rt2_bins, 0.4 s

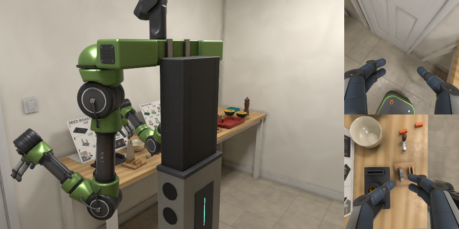R 625 -361 1000, -5 -35 -94, -99 -8 8, 27, tips 0 -23 145, 12 22 147, -12 22 146. L 492 322 1051, 56 13 -82, 39 -91 12, 66, tips 0 42 145, 12 -41 147, -12 -41 146. Base. Camera -647 771 1560, 61 -76 -24, -78 -62 0

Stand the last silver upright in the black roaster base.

0 128 127 124 128 128 128 200 128 128 128 128 128 128 128 128 128 128 128 128 128 128 128 121 128 128 128 128 128 128 128 128 128 128 128 128
